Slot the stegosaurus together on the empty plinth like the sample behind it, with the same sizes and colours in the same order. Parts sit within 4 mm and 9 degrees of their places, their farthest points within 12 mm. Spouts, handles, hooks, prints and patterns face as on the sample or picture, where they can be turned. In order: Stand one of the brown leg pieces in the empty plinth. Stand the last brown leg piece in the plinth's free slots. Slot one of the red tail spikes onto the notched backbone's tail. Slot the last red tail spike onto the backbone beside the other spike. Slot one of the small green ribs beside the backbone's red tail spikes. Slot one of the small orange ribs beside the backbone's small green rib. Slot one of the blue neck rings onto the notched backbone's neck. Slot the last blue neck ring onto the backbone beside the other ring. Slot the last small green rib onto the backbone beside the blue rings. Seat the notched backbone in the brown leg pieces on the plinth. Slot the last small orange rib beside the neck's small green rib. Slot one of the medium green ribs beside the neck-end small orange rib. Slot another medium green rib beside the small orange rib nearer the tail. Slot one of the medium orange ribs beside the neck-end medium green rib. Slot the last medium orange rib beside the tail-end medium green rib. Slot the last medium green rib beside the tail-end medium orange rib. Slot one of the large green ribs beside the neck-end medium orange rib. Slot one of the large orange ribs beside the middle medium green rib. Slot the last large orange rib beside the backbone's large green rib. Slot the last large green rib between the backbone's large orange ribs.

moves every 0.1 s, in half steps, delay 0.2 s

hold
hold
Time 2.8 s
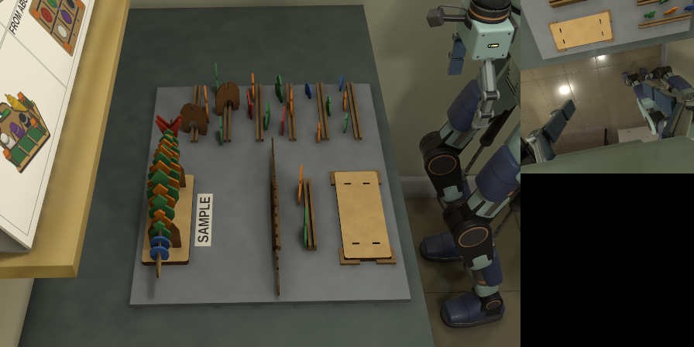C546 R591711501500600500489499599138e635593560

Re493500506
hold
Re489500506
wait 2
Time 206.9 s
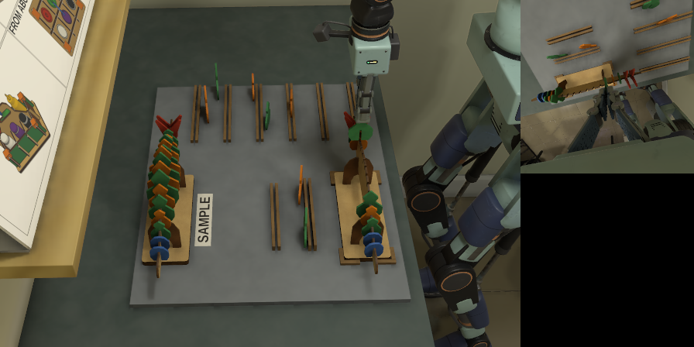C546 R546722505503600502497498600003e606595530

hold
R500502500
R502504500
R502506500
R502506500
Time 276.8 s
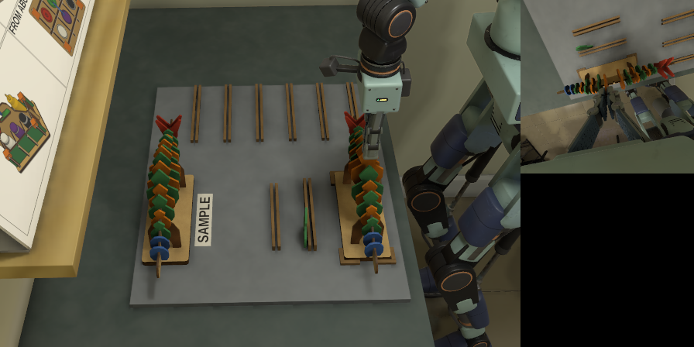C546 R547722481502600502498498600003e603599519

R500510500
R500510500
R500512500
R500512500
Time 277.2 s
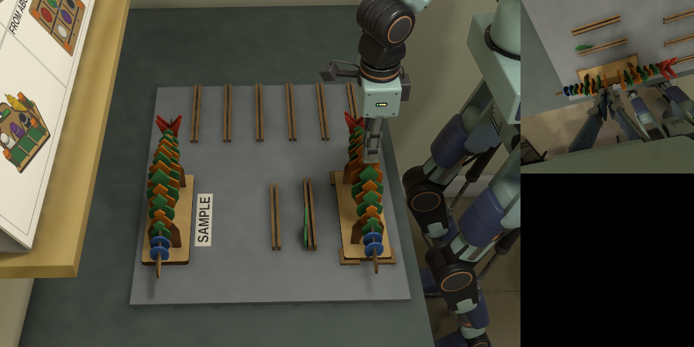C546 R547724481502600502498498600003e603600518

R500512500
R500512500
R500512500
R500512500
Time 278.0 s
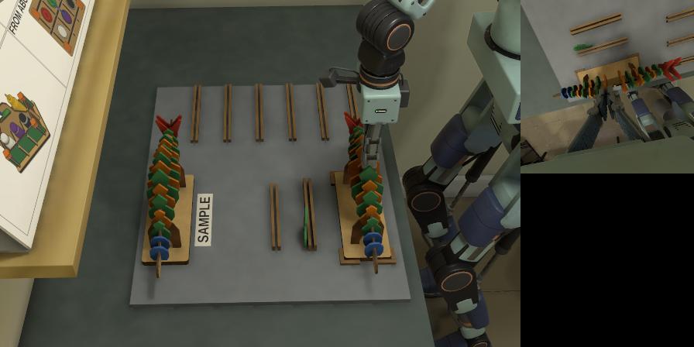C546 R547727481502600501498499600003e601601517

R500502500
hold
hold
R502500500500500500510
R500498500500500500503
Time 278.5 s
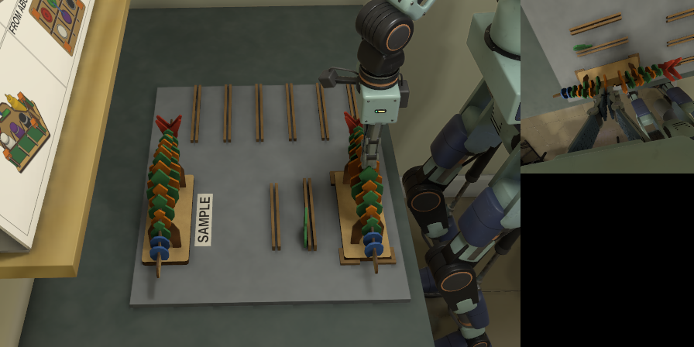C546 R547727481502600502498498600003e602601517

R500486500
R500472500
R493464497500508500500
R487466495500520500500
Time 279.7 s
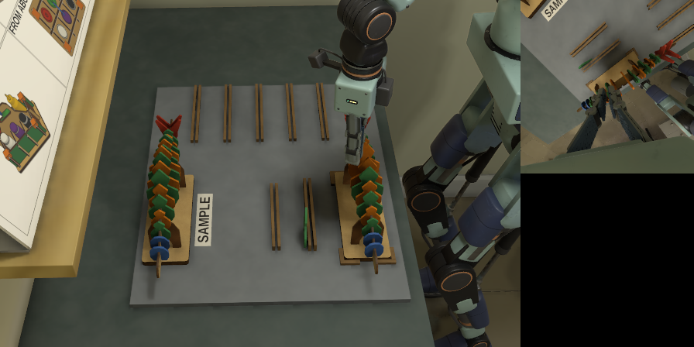C546 R538721477502600501543498591008e600604513

R475512489500538500500
R475512489500536502500
R476512491500536502500
R476512491498538500500
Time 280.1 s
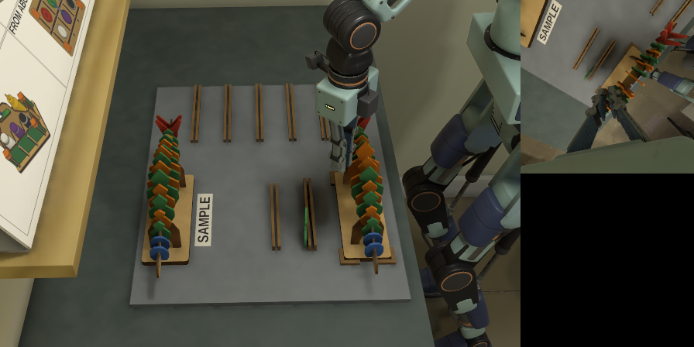C546 R532724475502600501567498574008e597608508

R476512491498538500500
R476514491500538502500
R478514490500538502500e494524473
R480516490500538500500
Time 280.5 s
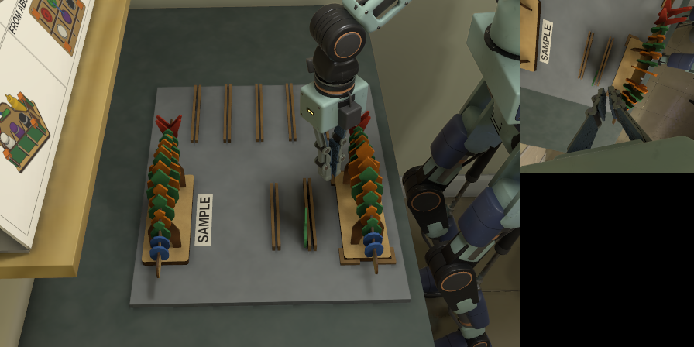C546 R527726473502600500585498552008e594612503

R480516490500538500500
R478518492500536502500
R480520492500536502500
R482520491500536502500
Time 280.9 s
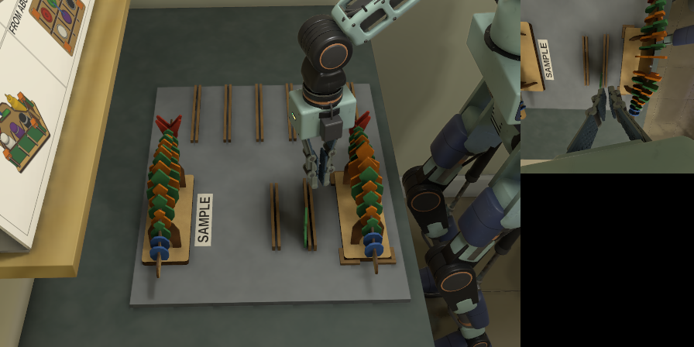C546 R522730471502600500597498525008e592617498

R487522495500530500500
R491524498498520500500
R496514499498510502500
R500504500
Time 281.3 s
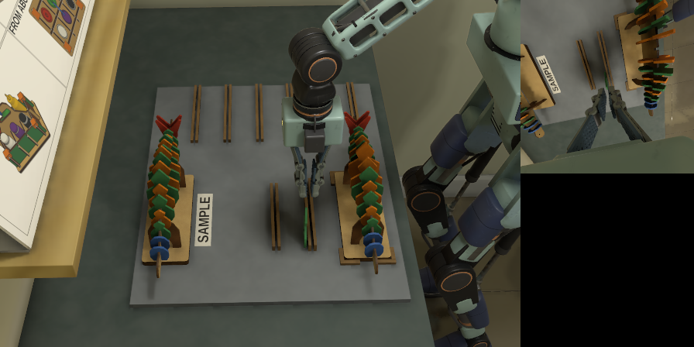C546 R519735469501600500600499501008e590622495

R502500500500500500500
R500500500
hold
R500502500500500500512
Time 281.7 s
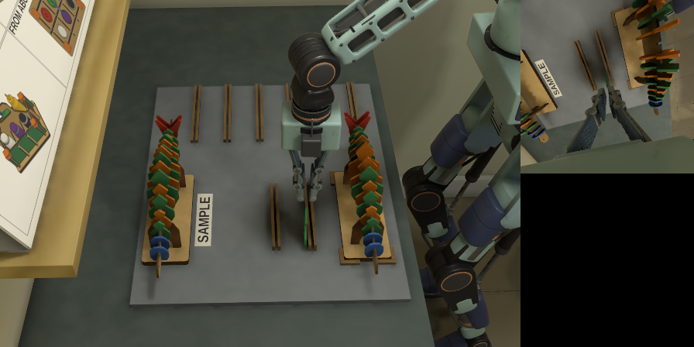C546 R519736469501600500600499498008e590622495

R502510500
R502522500
R502538500
R500550500
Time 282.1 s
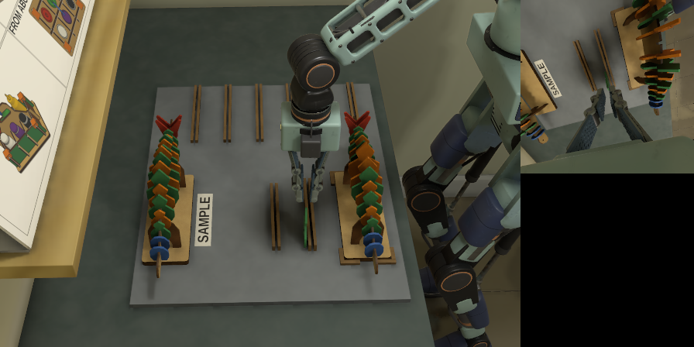C546 R519737469501600500600499498020e589623494

R500544500
R500530498
R500514500
hold
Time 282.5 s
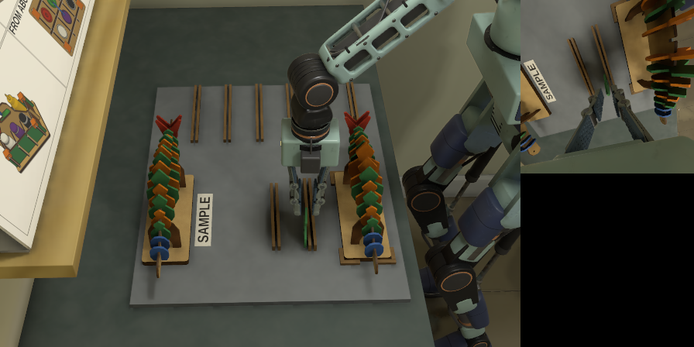C546 R519746469501600500600499498020e587627492

hold
hold
R500500500500500500480
hold
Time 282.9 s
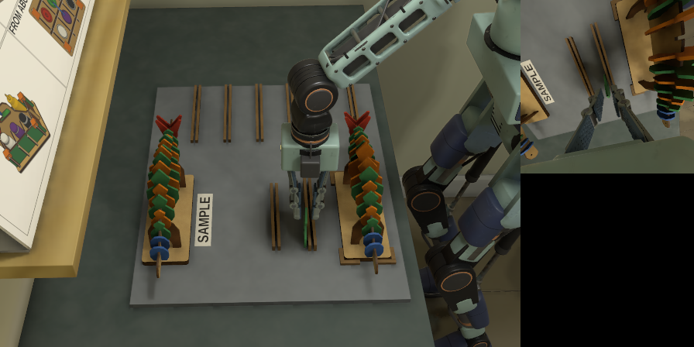C546 R519748469501600500600499498020e587628492

hold
hold
hold
hold
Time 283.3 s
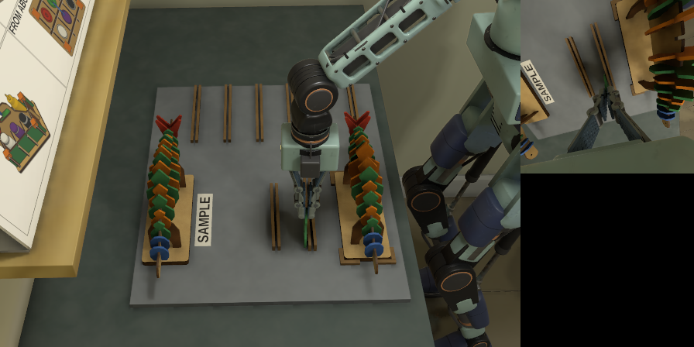C546 R519748469501600500600499498003e587628492

R500492500
R500476500
R500460500500492500500
R502446502500478500500
R502442502500468500500
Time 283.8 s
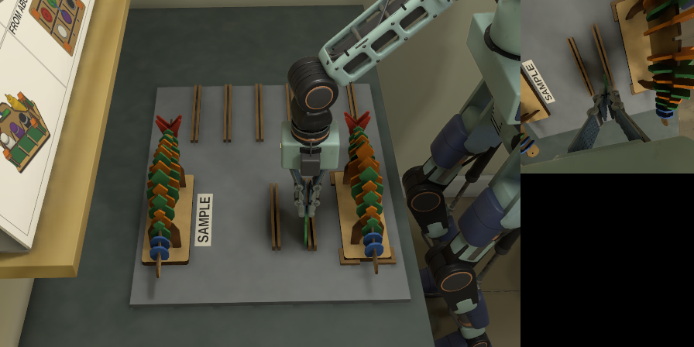C546 R519744469501600500600499499003e588625493

R505444503500464498500
R507448505500462498500
R509448504500462498500
R511450506500462498500
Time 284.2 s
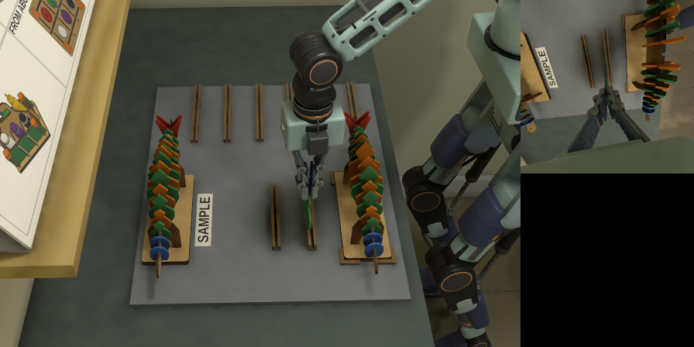C546 R519732470501600500597499523003e590618499

R512450508500462498500
R514452509500462500500
R519452513502462500500
R521454514502464498500
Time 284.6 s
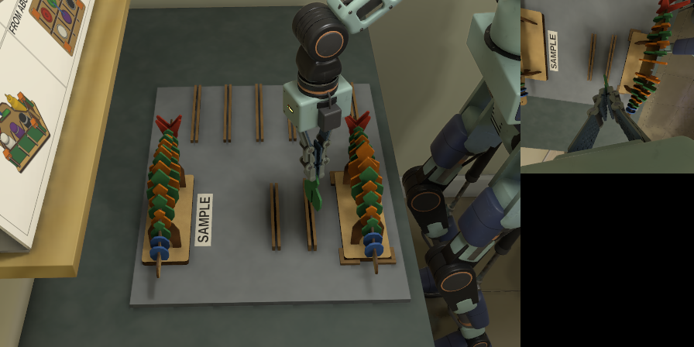C546 R522721471502600499586499551003e593611505

R523456514500462498500
R528460517500462498500
R533462520500462498500
R535464520500462498500
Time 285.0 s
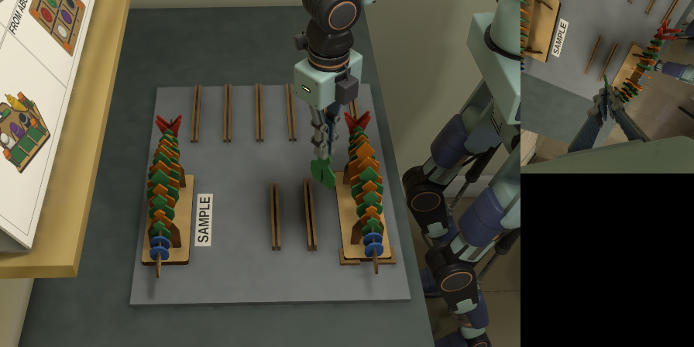C546 R527711474502600500568498573003e598605512

R535468522500462498500
R537474523500462498500
R540480525500462498500
R540490525500462500500
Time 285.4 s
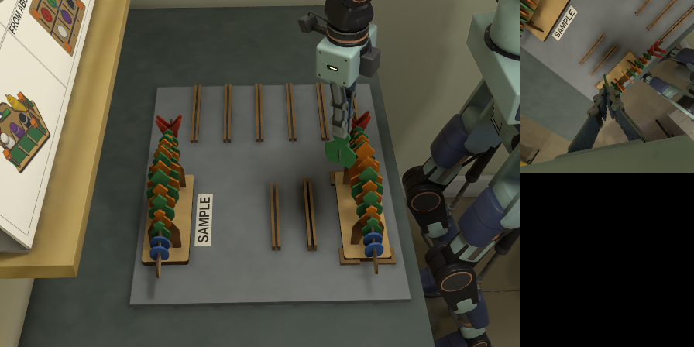C546 R534703479503600500544499590003e603599520

R540504525500464500500
R535524520502464498500
R523542514502462498500
R512548508502470498500
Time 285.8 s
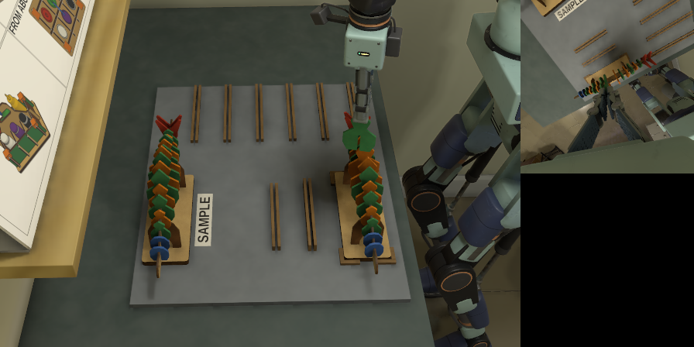C546 R543702484503600501517499599003e608595527

R505542503500484500500e493506483
R500528502498494500500e497506486
R500512500e499502494
hold
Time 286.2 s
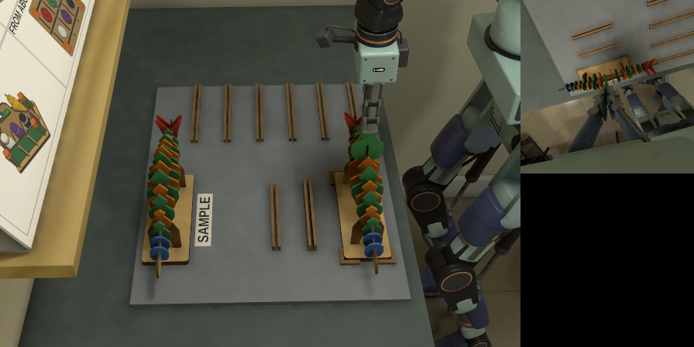C546 R546712486504600502498498600003e607596524

hold
hold
R500502500
R500506500
R502510500
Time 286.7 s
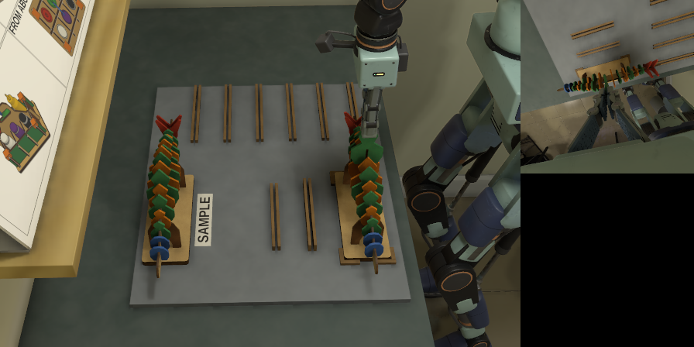C546 R546713486504600501498499600003e606596524

R502510500
R500510500
R500510500
R500512500
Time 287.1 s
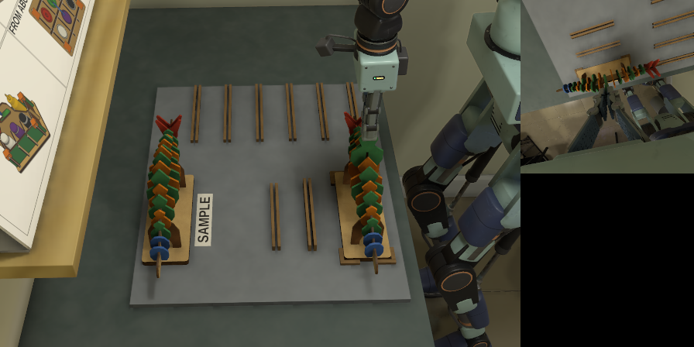C546 R546715486504600501498499600003e606597523

R500512500
R500514500
R502512500
R502512500
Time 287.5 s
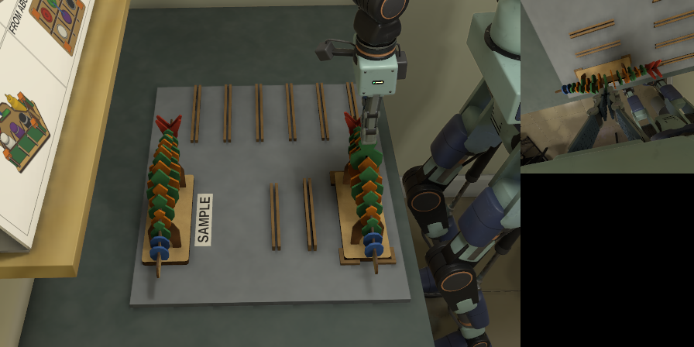C546 R546717486504600501498499600003e605598522

R500512500
R500512500
R500512500
R500512500
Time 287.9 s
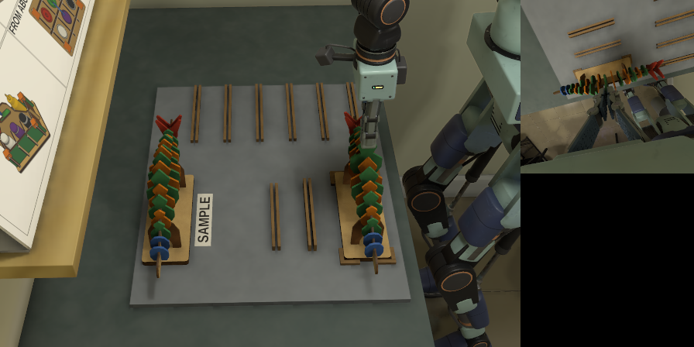C546 R546720486504600501498499600003e604598521

R500512500
R500514500
R500514500
R500512500
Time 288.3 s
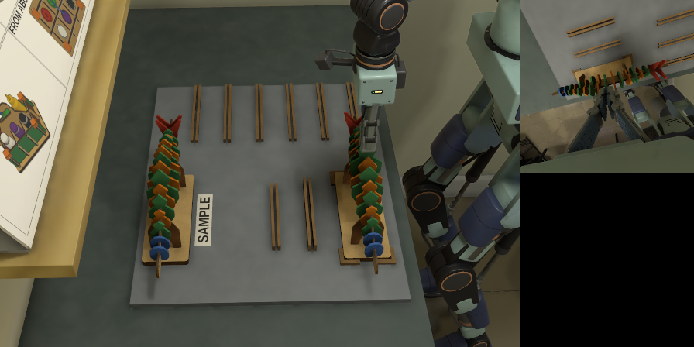C546 R546722486504600501498499600003e603599520

R500512500
R500512500
R500512500
R500512502
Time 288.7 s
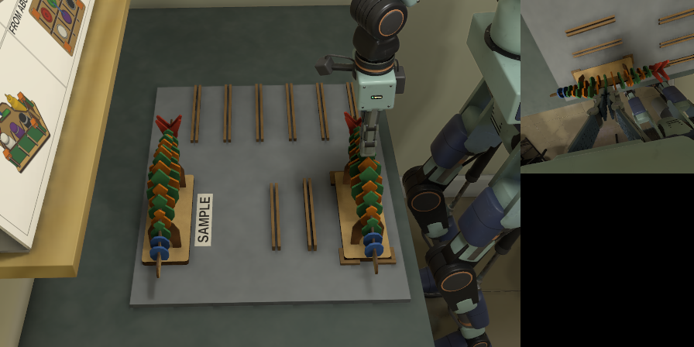C546 R546725486504600501498499600003e602600519

R500512500
R500512500
R500514500
hold
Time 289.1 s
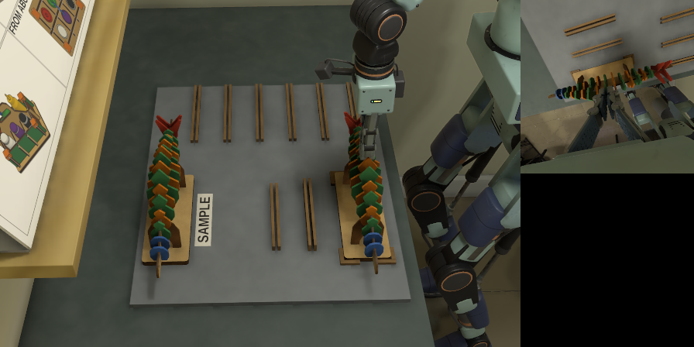C546 R546727486504600501498499600003e601600518

R502508500
R502506500
R500502500
hold
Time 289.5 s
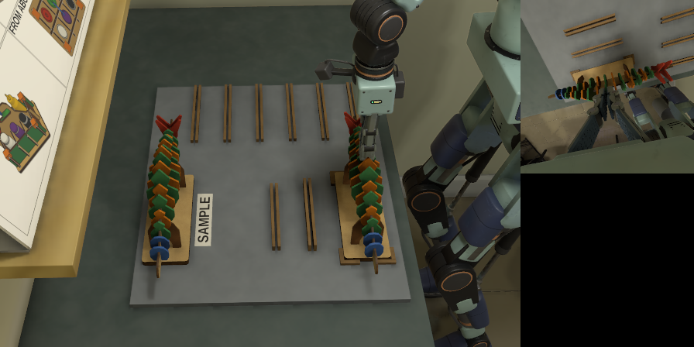C546 R546727486504600501498499600003e602600518

R500500500
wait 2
R500500500500500500510
R500500500500500500503
R500496500
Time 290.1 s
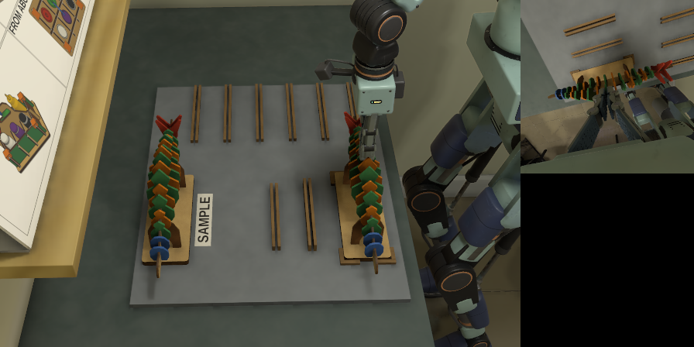C546 R546727486504600501498499600003e602600518

R500490500
R500476500
R500464500
R500462500
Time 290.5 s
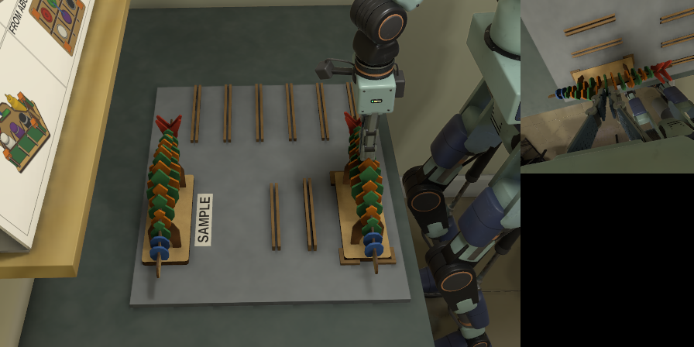C546 R546725486504600501498499600008e603599519

R500472500
R500484500
R500494500
hold
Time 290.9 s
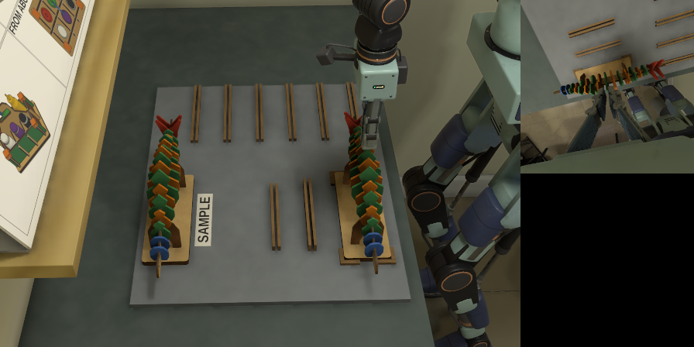C546 R546718486504600501498499600008e605597522

hold
R500490500500500500540
R496476499500500500540
R485458499500500500540
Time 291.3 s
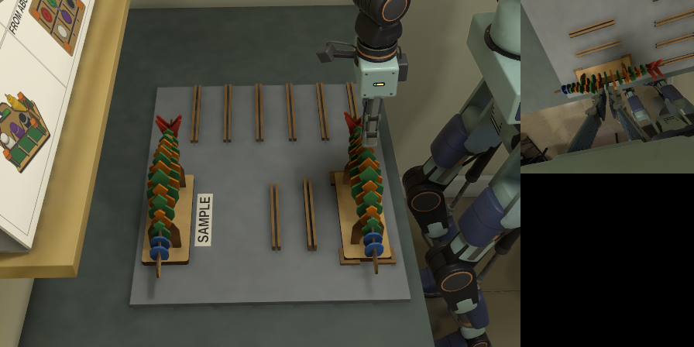C546 R546717486504600501498499600010e605597523

R473444499500500500540
R461440500500500500540
R455448501500500500540
R463466499500500500530
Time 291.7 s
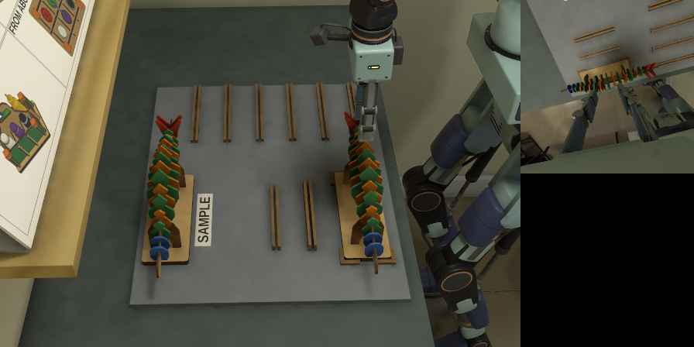C546 R541706486504600501498499600060e606596525

R475480499
R490490500
hold
R500500500
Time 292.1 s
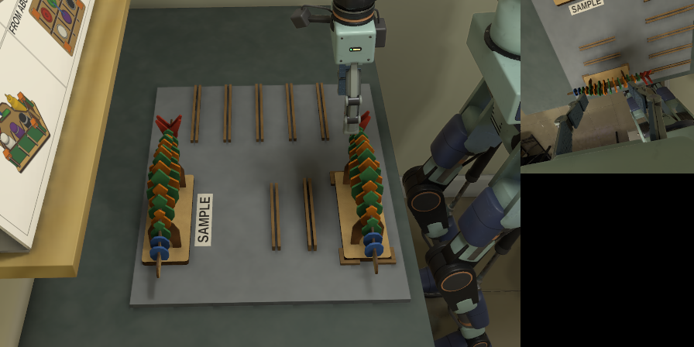C546 R535700486504600501498499600090e603597524

hold
hold
hold
hold
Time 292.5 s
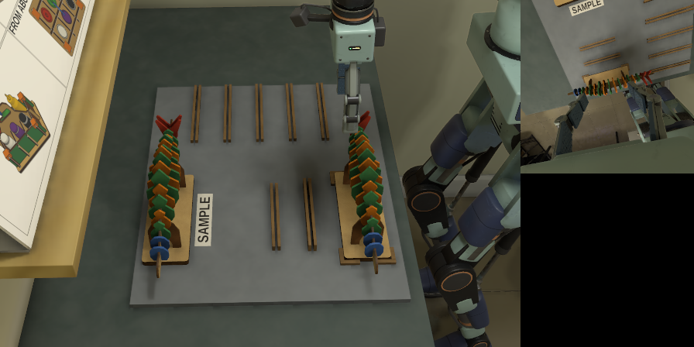C546 R535700486504600501498499600090e604597524

hold
hold
hold
hold
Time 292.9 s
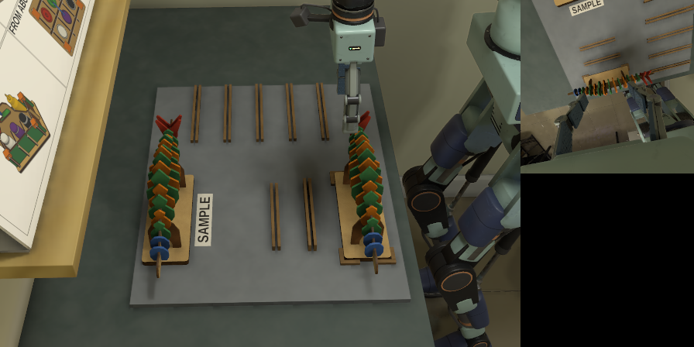C546 R535700486504600501498499600090e604597524

done
